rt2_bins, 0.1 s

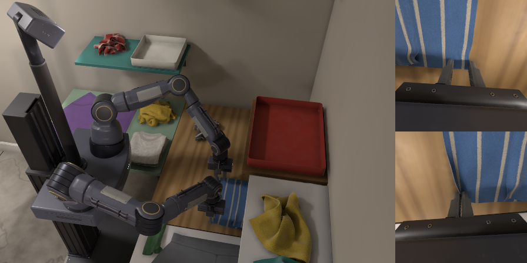R 569 -53 764, 1 0 -100, 100 -6 1, 2. L 579 175 767, 3 0 -100, -100 6 -3, 29. Base. Camera 681 -927 2154, -13 70 -70, 99 16 -2

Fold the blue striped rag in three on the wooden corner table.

0 128 128 128 128 128 128 246 128 128 126 128 128 128 188 128 128 128
